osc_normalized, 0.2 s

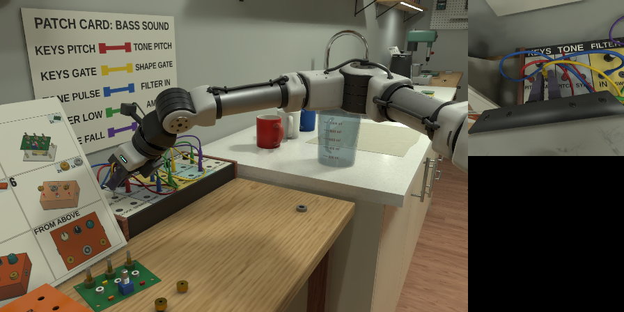R 936 39 52, 69 9 -72, 13 -99 0, 9. Base. Camera 339 546 342, 50 -81 -30, -85 -52 0

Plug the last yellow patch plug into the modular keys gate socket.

[0.002, -0.003, -0.033, 0.000, 0.000, 0.000, 1.00, 0.000, 0.000, 0.000]
